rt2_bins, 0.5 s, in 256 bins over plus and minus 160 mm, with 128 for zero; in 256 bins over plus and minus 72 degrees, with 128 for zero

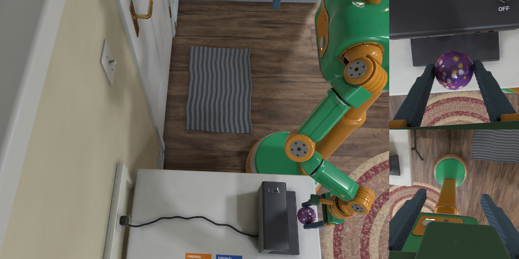R 273 -23 592, 0 0 -100, 0 -100 0, 80. L 114 421 132, 35 0 -94, 1 -100 0, 55. Camera 414 649 1248, 5 -41 -91, -100 -5 -3

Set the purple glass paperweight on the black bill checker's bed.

0 129 128 128 128 128 128 0 127 129 86 128 128 128 112
